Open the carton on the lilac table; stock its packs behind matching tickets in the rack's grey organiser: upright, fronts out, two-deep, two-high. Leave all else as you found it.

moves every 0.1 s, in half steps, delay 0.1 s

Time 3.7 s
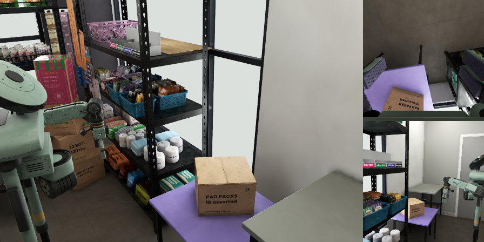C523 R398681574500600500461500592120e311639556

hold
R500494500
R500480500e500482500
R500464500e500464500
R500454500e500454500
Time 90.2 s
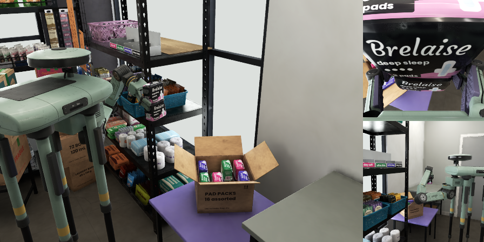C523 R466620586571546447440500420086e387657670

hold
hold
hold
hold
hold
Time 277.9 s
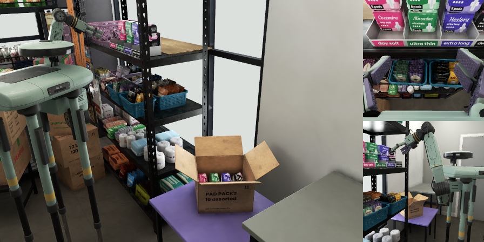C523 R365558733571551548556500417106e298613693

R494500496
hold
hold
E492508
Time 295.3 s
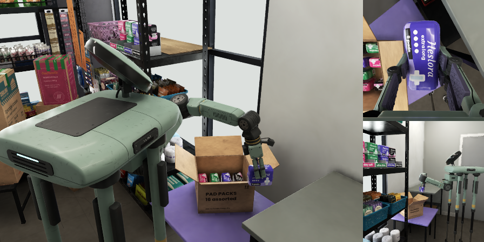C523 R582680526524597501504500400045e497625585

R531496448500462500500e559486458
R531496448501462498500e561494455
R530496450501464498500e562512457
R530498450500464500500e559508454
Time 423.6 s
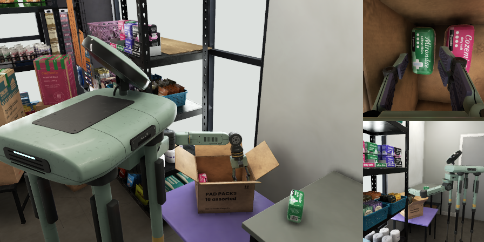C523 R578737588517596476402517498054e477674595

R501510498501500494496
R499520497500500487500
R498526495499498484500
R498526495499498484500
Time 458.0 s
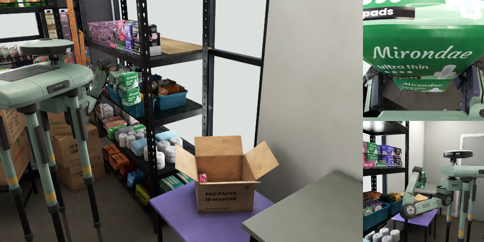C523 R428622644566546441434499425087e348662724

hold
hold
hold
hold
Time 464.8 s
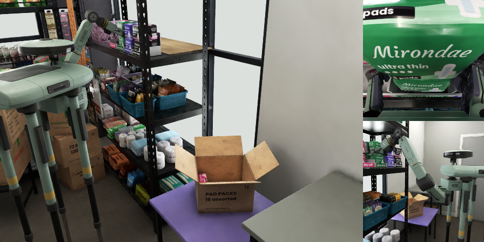C523 R405565759569555547556500417087e322608706

R498504501
R500502500
hold
hold
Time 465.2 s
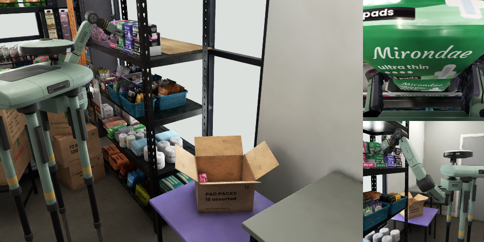C523 R405566759569555547556500417087e321610706

hold
R500500500500500500519
hold
hold
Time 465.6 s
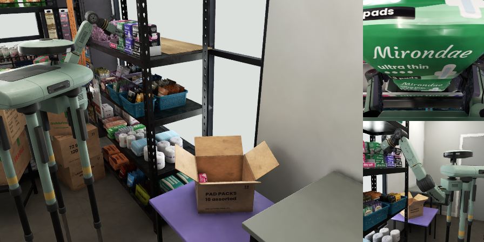C523 R405566759569555547556500417091e321610706

hold
hold
hold
hold
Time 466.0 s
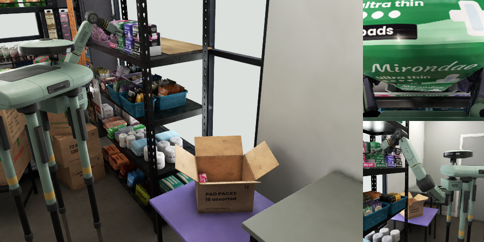C523 R405566759569555547556500417106e321610706

hold
hold
hold
R497500499
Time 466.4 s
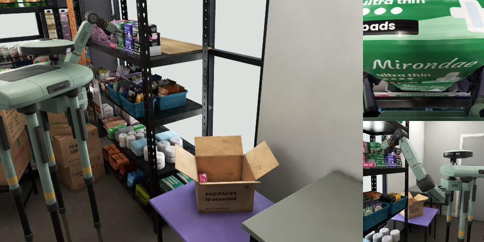C523 R405566759569555547556500417106e321610706

R480498489
R462498477
R453496470
R450494467
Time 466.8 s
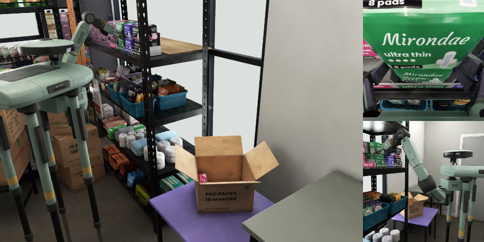C523 R399566756569554547556500417106e318610705

R446492464
R439488458
R428482450e463502478
R416478444e462500475
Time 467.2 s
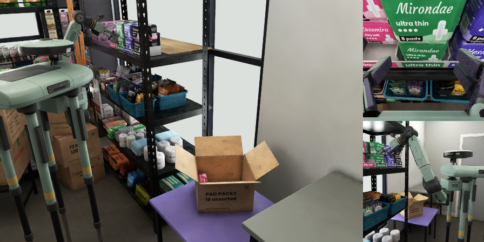C523 R387564748569554547556500417106e310611701

R414476442
R418476443
R435482453
R452486468e475490471
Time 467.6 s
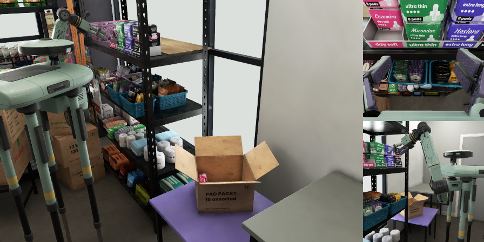C523 R368559734570554547556500417106e299611694

R476494484e485490480
hold
hold
hold
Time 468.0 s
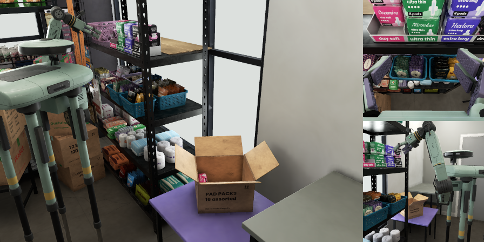C523 R365558732569555547556500417106e297610691

hold
E498502
E482519
E453548
E419582
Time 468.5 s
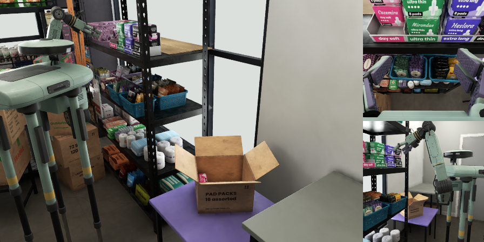C523 R365558732569555547556500417106e297610691

E392608
E382618
E389610
E417583
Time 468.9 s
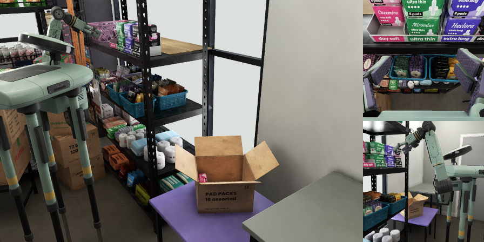C523 R365558732569555547556500417106e297610691

hold
hold
hold
hold
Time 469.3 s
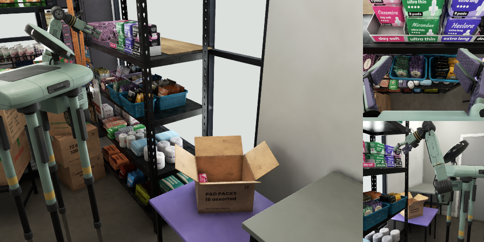C523 R365558732569555547556500417106e297610691

hold
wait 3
B499498500
B498495500
B497491500
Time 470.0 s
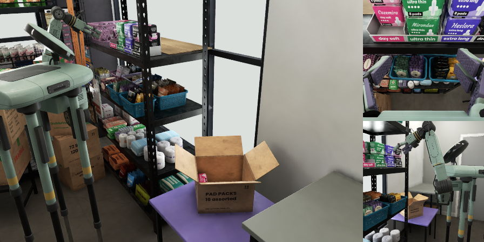C523 R365558732569555547556500417106e298610690

B495488500
B494486500
B493483500
B492480500
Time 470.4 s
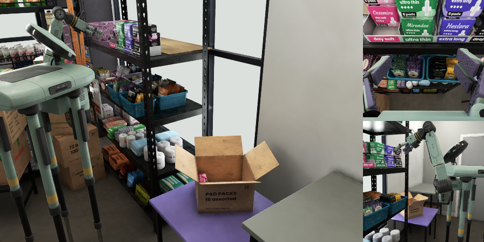C523 R368558728569555547556500417106e301610687

B491477500
B490475500
B489473500
B488470500
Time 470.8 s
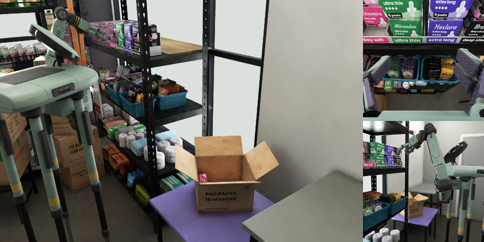C523 R375558721569555547556500417106e307610680

B487468500
B486466499
B485464499
B485462500
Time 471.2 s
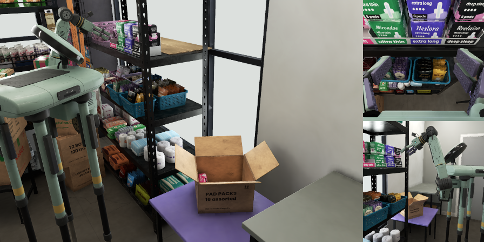C523 R384558710569555547556500417106e317610668

B484461500
B483458500
B483457500
B482456500
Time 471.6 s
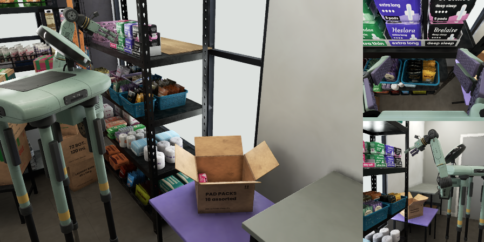C523 R396558696569555547556500417106e329610655

B482456500
B482455500
B482455500
B481454499
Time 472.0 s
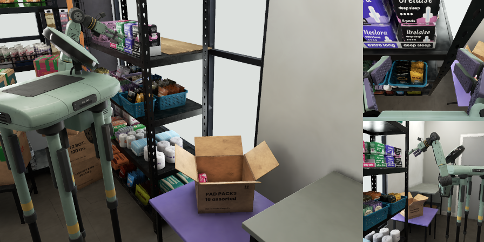C523 R410558680569555547556500417106e342610639

B481453500
B481454500
R499500502 B482454500
B482455499
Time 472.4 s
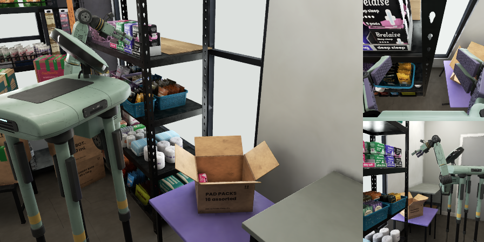C523 R424558664569555547556500417106e357610623

B482455500
B482455500
B482457500
B483459500
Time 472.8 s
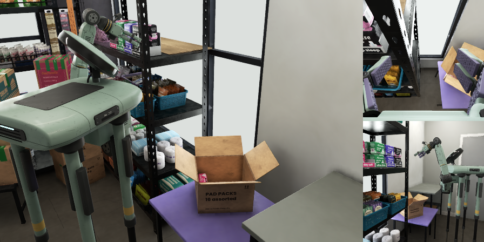C523 R440558646570555547556500417106e374610603

B484460500
B485461500
B485462499
B485464500
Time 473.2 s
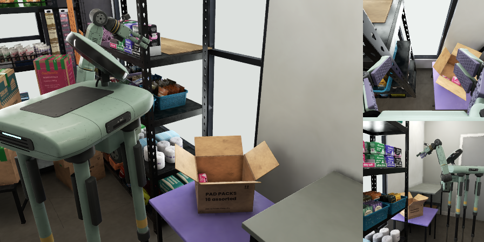C523 R452558633570555547556500417106e386610590

B486467500
B487469500
B488471500
B490474500
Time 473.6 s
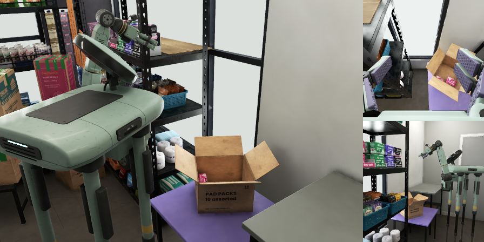C523 R462558621570555547556500417106e395610578

B491476500
B492479500
B492482500
B493484499
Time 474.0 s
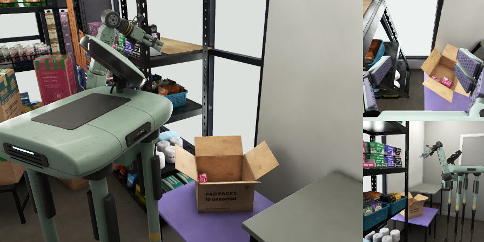C523 R468558613569555547556500417106e400610572

B495487500
B496490500
B497493500
B498496500
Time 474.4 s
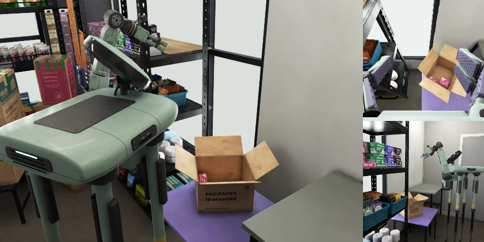C523 R472558609569555547556500417106e405610568

hold
hold
hold
hold
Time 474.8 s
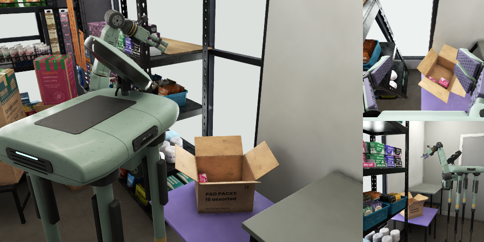C523 R473558608570555547556500417106e405610567

hold
R511522497503510504487
R524544492503520506500
R537566490503526511500e486540513
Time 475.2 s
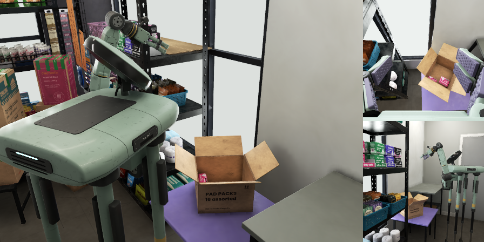C523 R474561607571555544552502414103e405611568

R541574485505532512500e486542513
R542580484507534513500e494552524
R543580486505534512500e494542517
R543582486504536513500e496540516
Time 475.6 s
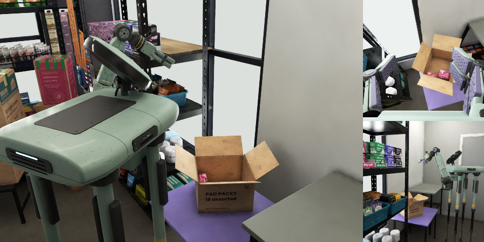C523 R484579604575560528528510404093e403623572

R542580484504536513500
R542582484506536514500
R543582486506536514500
R541578485505534512500
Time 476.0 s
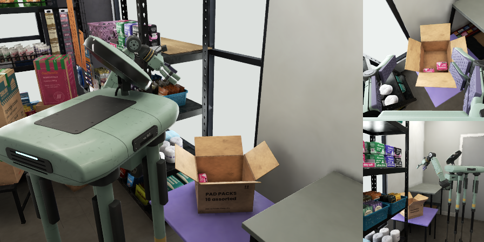C523 R493596601573567511501516401093e406633579

R541580485504534513500e518536523
R543580486506534514500e508522511
R543580486507536513500
R540578484505534512500
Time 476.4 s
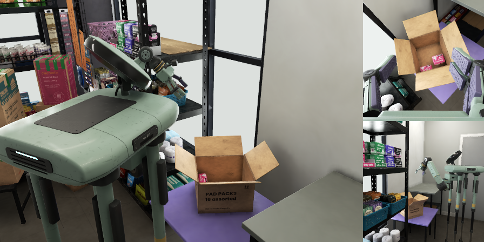C523 R502613598568574497474520405093e409640583

R541580485504534513500
R541578485506534514500e525518517
R541580485507534513500e519510512
R540578487505534512500e528512516
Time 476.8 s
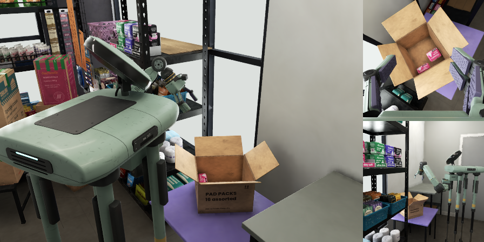C523 R510628595559579485452520415093e414645587

R540580487505534512500
R540580487507534513500
R540580487507534513500e533498515
R541580485506534514500e529492513
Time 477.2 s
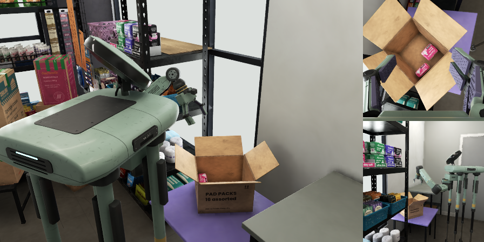C523 R520648591544586474427517433093e422649591

R540578487507534513500
R540578487507534513500
R540580487507534513500
R540578487507534513500e549490514
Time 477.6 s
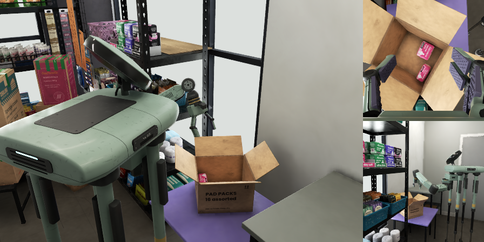C523 R528663589530590469413513452093e430650594

R540578487505532512500e544484511
R540576489505532512500
R540578487507534513500
R538586488508530511500
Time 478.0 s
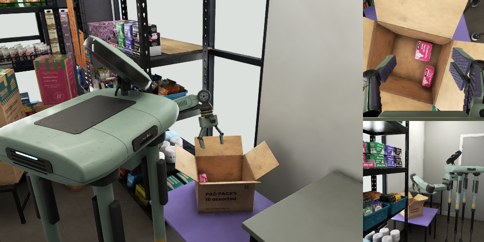C523 R538682586511594467402504479093e445651598

R532594490506526510500
R518598496504516505500
R507604499502506501500
R500608500
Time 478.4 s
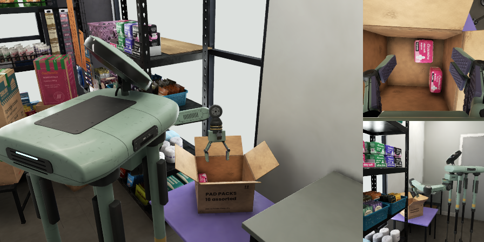C523 R543701584502595469400500493093e452657599

R500612500
R500612500
R500606500
R500606500
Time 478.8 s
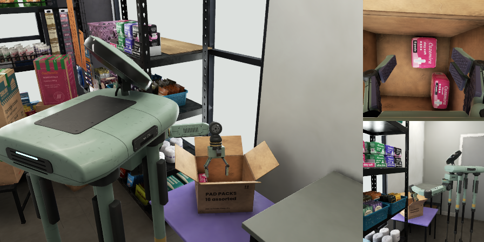C523 R543724584502595469400500492093e451669598

R500602500
R500584500
R500560500
R500528500
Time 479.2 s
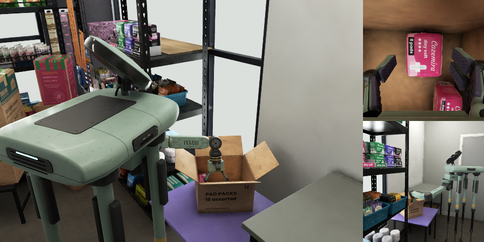C523 R543745584503595469400500492093e451680595

R500508500
R500500500
hold
R500502500
R500518500
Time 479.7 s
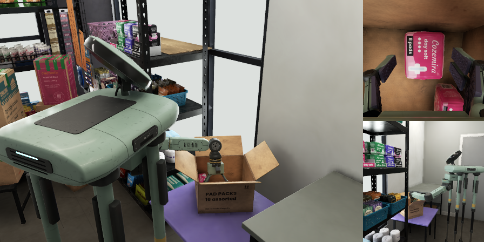C523 R543747584503595469400500492093e451680595

R498534499498502499500
R498540499
R498534499
R500532500
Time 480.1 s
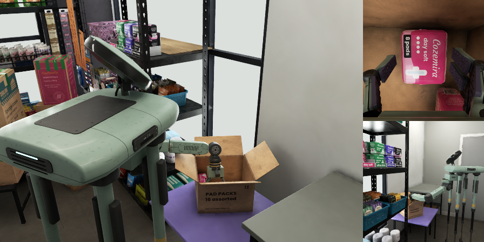C523 R542753584503595468400500493093e451683594

R500532500e505520494
R500530500e504520493
R500528500
R500518500
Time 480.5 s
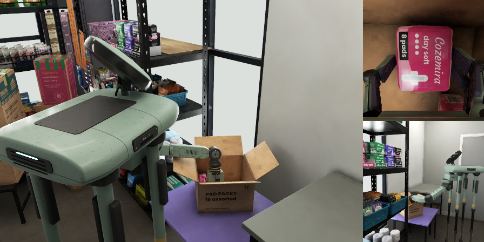C523 R542760584503595468400500493093e452687593

hold
R500500500
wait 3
R500500500500500500479
hold
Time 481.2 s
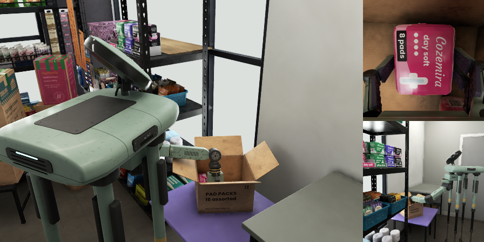C523 R542761584503595468400501493093e452688593

hold
hold
hold
hold
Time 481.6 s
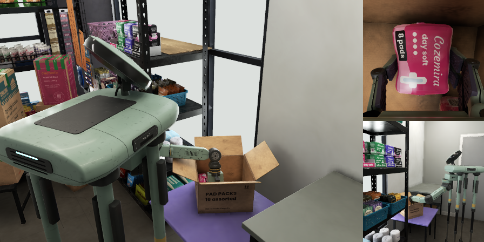C523 R542761584503595468400501493073e452687593

hold
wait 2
R502470501
R502436501
R503406504
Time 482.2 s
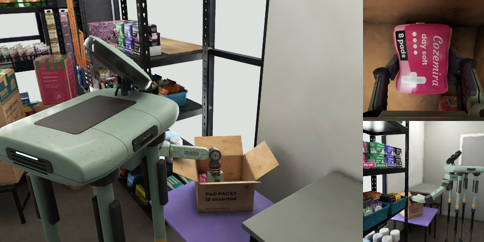C523 R542759584503595468400500493073e452687593

R503394504
R503388504
R503386504e503450513
R503388504e508452511
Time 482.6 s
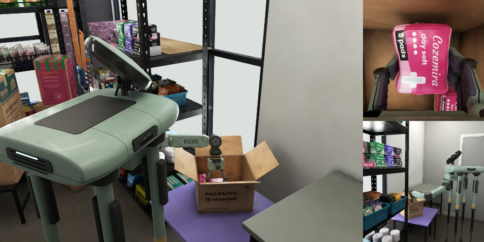C523 R543734585503595469400501493073e451673597

R503388504e506450510
R503386504
R503388504
R503386504
